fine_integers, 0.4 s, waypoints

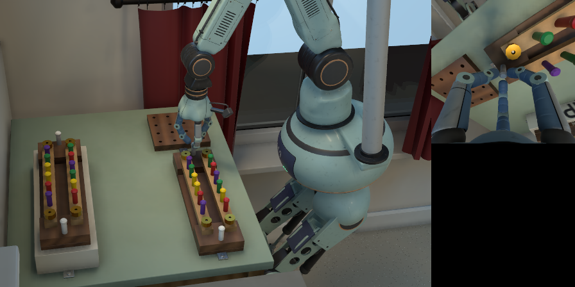R 329 27 81, 0 0 -100, 87 49 0, 17, tips 0 -17 145, 15 8 145, -14 8 145. Base. Camera 659 1476 1155, -21 -78 -59, -97 22 5
32873,2687,8059,15883,27077,62,1672,0,-1679,14523,1452,793,14542,-1361,790,14534,0,0,0

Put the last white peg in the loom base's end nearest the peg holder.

35475,1050,14677,15882,27077,62,4999,0,-3235,14620,2863,1628,14641,-2827,1627,14633,-20,2,0
